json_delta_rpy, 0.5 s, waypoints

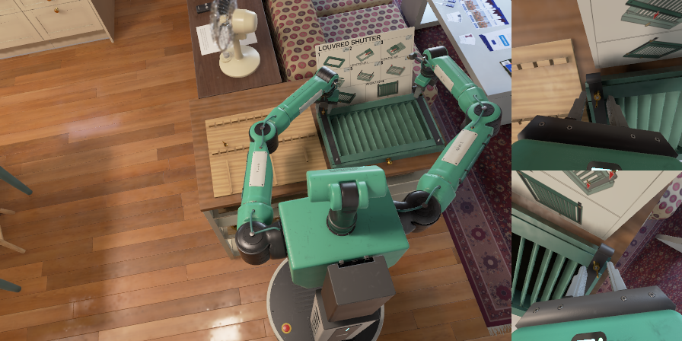R 691 -559 76, -2 2 -100, 61 -79 -3, 39. L 693 -132 76, -1 1 -100, -32 -95 -1, 39. Base. Camera -295 193 1504, 47 1 -88, -16 -98 -10

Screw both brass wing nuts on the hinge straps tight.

{"right": {"position": {"x": 0.4, "y": -0.3, "z": -0.5}, "rotation": {"roll": -0.8, "pitch": -1.9, "yaw": 68.8}}, "left": {"position": {"x": -0.1, "y": 0.3, "z": -0.3}, "rotation": {"roll": -0.3, "pitch": -0.4, "yaw": 69.0}}, "base": {"forward": 0.0, "left": 0.1, "turn_left": 0.0}}
